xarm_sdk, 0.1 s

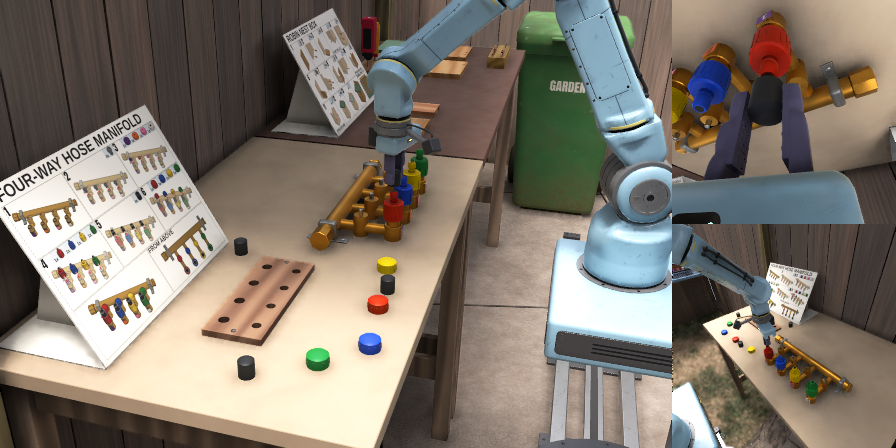R 496 47 134, 1 0 -100, 26 96 0, 24. Camera 204 1311 662, 27 -86 -44, -95 -30 0
arm.set_servo_cartesian([496.1, 46.7, 133.5, 179.9, 0.5, 164.7])
arm.set_gripper_position(279)

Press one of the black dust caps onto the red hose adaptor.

arm.set_servo_cartesian([496.2, 46.7, 128.5, 179.9, 0.4, 164.6])
arm.set_gripper_position(152)
